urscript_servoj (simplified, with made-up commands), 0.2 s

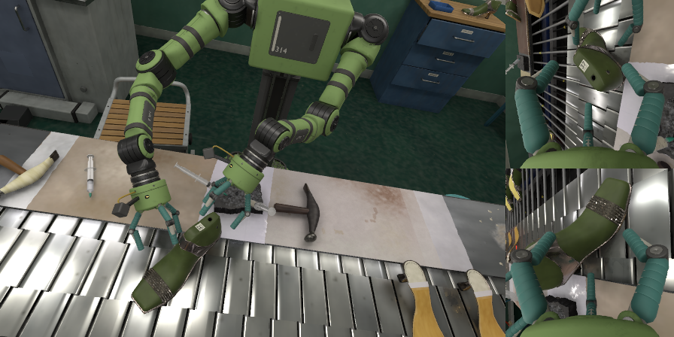R joints 53 39 -55 59 -90 39 -20, 698 -245 58, 63 45 -63, 40 -88 -23, 102. L joints 46 -17 -31 67 11 -65 152, 647 -145 133, 61 -44 -66, -78 -51 -37, 98. Torso joints 682. Camera 1002 -110 710, -67 5 -74, -10 98 16
right: servoj([0.9314, 0.6845, -0.9572, 1.0381, -1.5722, 0.6801, -0.3532])
right: rq_move(0)
left: servoj([0.8040, -0.2884, -0.5330, 1.1612, 0.1914, -1.1289, 2.6485])
left: rq_move(11)
set_torso([0.682])

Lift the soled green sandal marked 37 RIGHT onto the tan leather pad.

right: servoj([0.9340, 0.6766, -0.9514, 1.0195, -1.5566, 0.6891, -0.3829])
left: servoj([0.8148, -0.2949, -0.5266, 1.0944, 0.1962, -1.0700, 2.6350])
